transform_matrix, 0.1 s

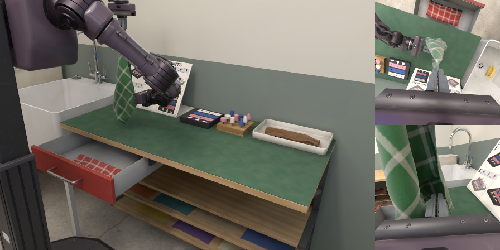R 487 27 978, -1 99 -14, 100 1 0, 3. L 471 44 1263, 0 0 -100, -27 96 0, 2. Base. Camera -479 -1009 1404, 75 54 -38, 59 -80 2
right matrix: 0.000 1.000 -0.009 0.487 0.138 0.009 0.990 0.027 0.990 -0.001 -0.138 0.978; gripper: 0.003
left matrix: -0.963 -0.268 0.000 0.471 -0.268 0.963 0.002 0.044 -0.001 0.002 -1.000 1.263; gripper: 0.002
base: 0.000 0.000 0.000

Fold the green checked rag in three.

right matrix: 0.000 1.000 -0.009 0.487 0.138 0.009 0.990 0.026 0.990 -0.001 -0.138 0.978; gripper: 0.007
left matrix: -0.964 -0.267 0.000 0.471 -0.267 0.964 0.003 0.044 -0.001 0.002 -1.000 1.263; gripper: 0.000
